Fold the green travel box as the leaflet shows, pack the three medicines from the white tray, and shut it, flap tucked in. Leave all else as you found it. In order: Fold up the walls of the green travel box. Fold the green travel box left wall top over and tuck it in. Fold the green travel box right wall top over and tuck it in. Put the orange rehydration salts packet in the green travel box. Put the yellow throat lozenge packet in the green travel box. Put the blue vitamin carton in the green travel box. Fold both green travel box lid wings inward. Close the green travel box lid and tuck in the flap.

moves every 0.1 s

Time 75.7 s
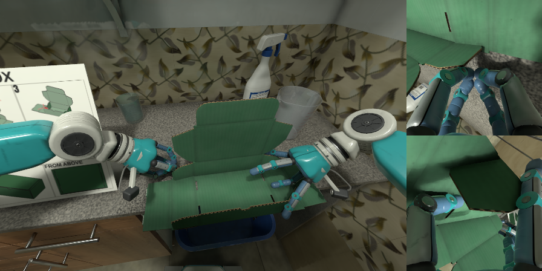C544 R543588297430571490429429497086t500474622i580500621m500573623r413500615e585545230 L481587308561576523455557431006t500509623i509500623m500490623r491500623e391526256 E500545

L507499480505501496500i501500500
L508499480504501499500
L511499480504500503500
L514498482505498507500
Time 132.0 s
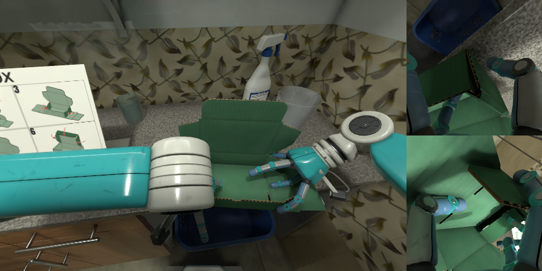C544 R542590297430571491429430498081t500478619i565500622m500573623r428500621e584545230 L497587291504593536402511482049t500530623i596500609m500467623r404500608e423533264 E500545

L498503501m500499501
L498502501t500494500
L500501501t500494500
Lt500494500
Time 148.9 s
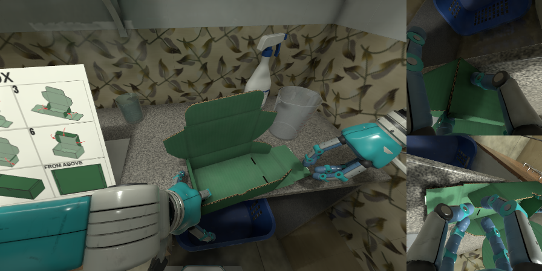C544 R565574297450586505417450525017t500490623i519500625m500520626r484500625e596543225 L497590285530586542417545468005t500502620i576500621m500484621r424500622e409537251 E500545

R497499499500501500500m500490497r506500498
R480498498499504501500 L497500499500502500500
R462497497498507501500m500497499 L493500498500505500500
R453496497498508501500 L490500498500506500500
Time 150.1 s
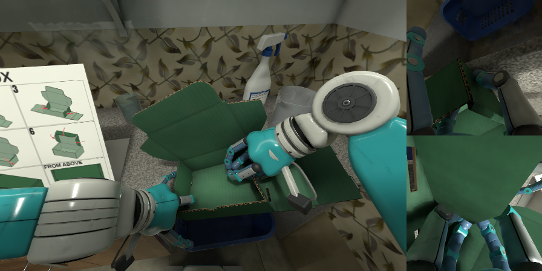C544 R515571295448584515432449552007t500490623i511500624m500510624r490500623e564547221 L488590283538585536412545486005t500506622i575500622m500487619r425500622e397531254 E500545

R466501499499502501500i499500500 Li501500500r498500499
R468501500 Li502500499
R470502499t500499500e489497505 Lt500495497
R468506501501501500500e494498507 L503498499t500490495m500503499
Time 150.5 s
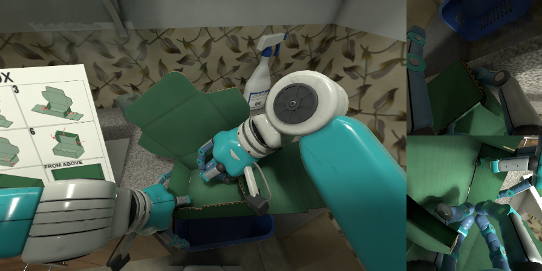C544 R501570294448584513432450554007t500490623i511500624m500510624r490500623e557546224 L487591283537586536411544486008t500510625i577500622m500488620r423500621e396531254 E500545

R468509503e497499507 Lt500486492i499500500m500504498r501500501
R476511504e499500502 Lm500505498
R501500502500500500500t500501500e500500498 L500499501500500500500t500484491m500507497r504500502
Re501501493 Lr504500502
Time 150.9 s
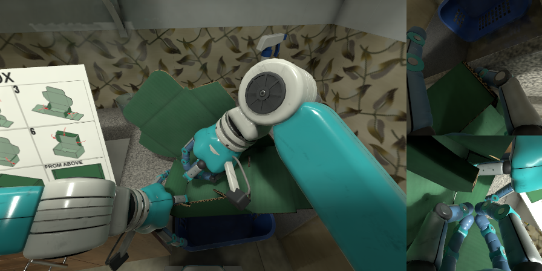C544 R496568294449586506429454554008t500489623i510500624m500510624r490500623e556545230 L486591284537586535411544485006t500508624i575500622m500488620r421500621e396530254 E500545

Lt500488494m500508496
Lt500492496m500513493
Lt500495498m500517490r501500500
Lt500499500i499500500m500513493
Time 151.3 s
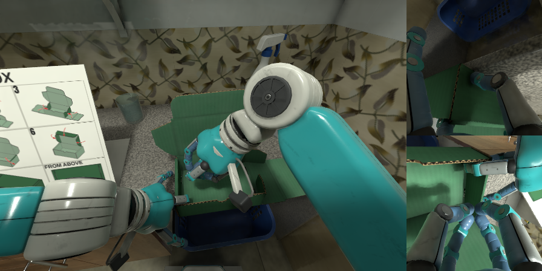C544 R496569294448585509431452554007t500490623i510500624m500510624r490500623e556545228 L486591284536586536411543486005t500502621i575500622m500484622r424500622e396530254 E500545

Lt500501500i501500500m500510494
L500499500r499500500
Lr498500499
R497500501501501500500 L500499500500500501500i501500499m500508496r498500499
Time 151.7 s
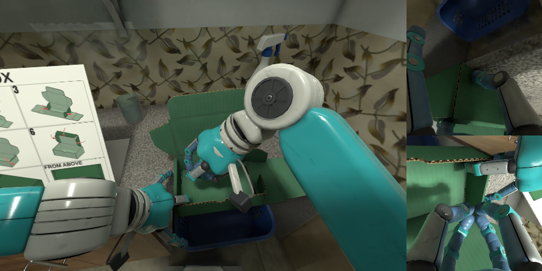C544 R496569294448585510431452554007t500490623i510500624m500510624r490500623e556545227 L486591284536586536411543486006t500505622i577500622m500485622r424500622e396530254 E500545

R490502504502501500500e499500503 L500499500500500503500i502500499m500507496r498500499
R486503505503501501500e503499508 L501499499499500505500i503500498r497500498
R485502506503502501500e503499509 L502499499499500506500t500499500i504500498m500506497r496500498
R486503506502502501500 L502499500500500506500i504500498r496500498
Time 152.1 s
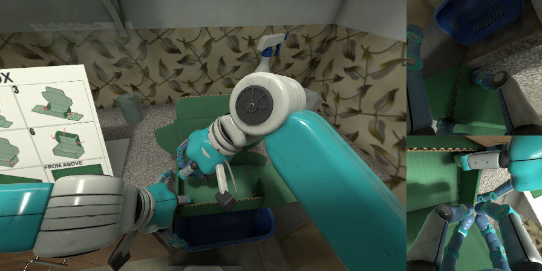C544 R491571296448584514432449554007t500490623i510500624m500510624r490500623e557545230 L486591284530589535408537485007t500505622i579500620m500484622r421500620e399531256 E500545

R486503505503502501500e497499506 L501499500500500505500m500506497
R490505504e503499506 L500499500499500504500i503500499r497500499
R495508502e506500506 Li502500499
R498506500e506500504 Lm500505497
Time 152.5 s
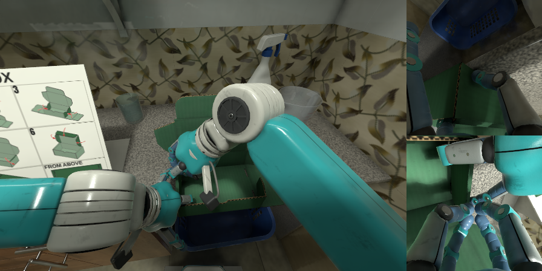C544 R487573298448584517434448553007t500490623i510500624m500510624r490500623e557544233 L486591284525590535406531485007t500505622i583500618m500484622r417500618e402531257 E500545

R500502499 Li501500499
Lr499500499
hold
L501499499
R499499500 L500499499t500497499i499500501m500511494r501500500
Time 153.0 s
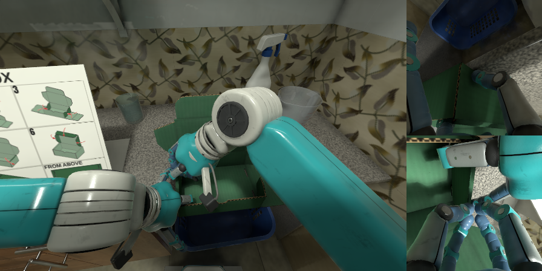C544 R487574298448583517434447553007t500490623i510500624m500510624r490500623e558545233 L486591284525590535406531485007t500505622i584500618m500484622r416500618e402531257 E500545

R499500502 Li496500502m500513493r504500502
R498500503 L499500500i494500503r506500503
R498500503 Lm500513493
R498500503 Li496500502r505500502
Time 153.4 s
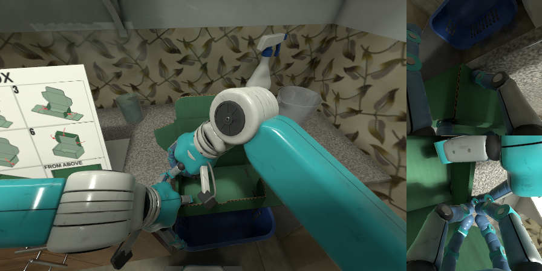C544 R486575299448584517434448553007t500490623i510500624m500510624r490500623e557544234 L486591284525590535406532485006t500505623i579500620m500485621r421500620e401531257 E500545

R498499503 Lt500496498i497500502m500516490r503500502
R498499502 Lt500495497m500519488
Lt500493496i498500501m500521486r501500501
Lt500491495m500522485
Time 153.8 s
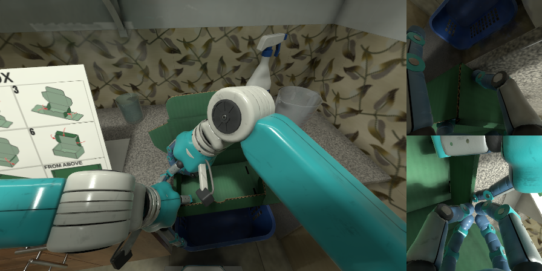C544 R485575300448583517434447553007t500490623i510500624m500510624r490500623e557544235 L486591284525590535406531485005t500505623i576500622m500487620r423500622e401531257 E500545

Lt500489493m500523484r501500500
Lt500487493m500523484
Lt500489494m500518488r501500500
Lt500491495m500517489
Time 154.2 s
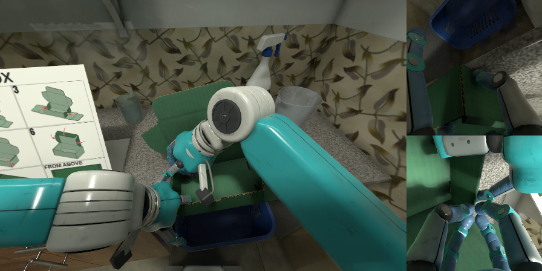C544 R485575300448583517434447553007t500490623i510500624m500510624r490500623e557544235 L486591284525591535406531485004t500505623i575500622m500488619r425500622e401531257 E500545

Lt500492495m500515490
Lt500493496m500514491
hold
Lm500513492
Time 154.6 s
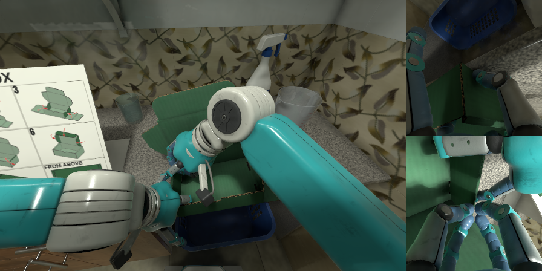C544 R485575300448583517434447553007t500490623i510500624m500510624r490500623e557544235 L486591284525590535406531485004t500506623i575500622m500488619r425500622e401531257 E500545

R500500500 Lt500493497
R500501500 Lm500512493
R500502500
R500502500 Lm500513492
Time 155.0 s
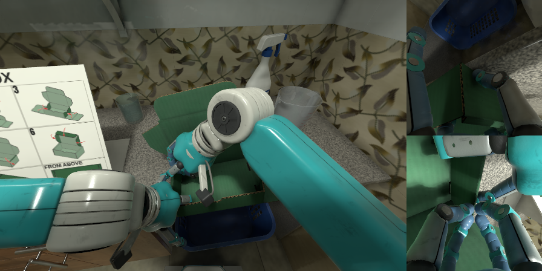C544 R485576300448583517434447553007t500490623i510500624m500510624r490500623e557544235 L486591284525590535406531485005t500506623i575500622m500488620r425500622e401531257 E500545

R501502500
R501502500 Lt500494496
R500502499
hold
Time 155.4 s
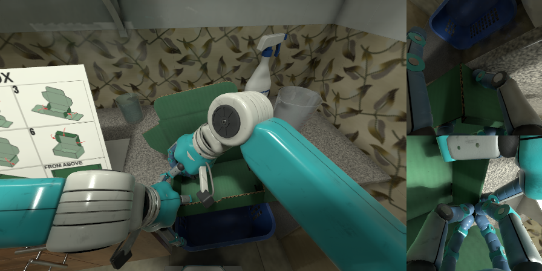C544 R485577300448583517434447553007t500490623i510500624m500510624r490500623e557544235 L486591284525590535406531485005t500506623i575500622m500488620r425500622e401531257 E500545

hold
hold
R500500500
R499502500
R499503500
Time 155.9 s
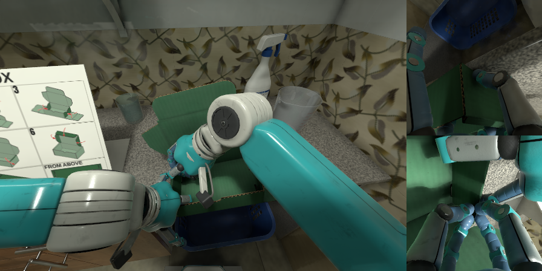C544 R485577300447583517434447553007t500490623i510500623m500510624r490500623e557544235 L486591284525590535406531485005t500506623i575500622m500488619r425500622e401531257 E500545

R499504500
R500504500
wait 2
Lt500490495m500518488r499500500
Lt500488493m500520486
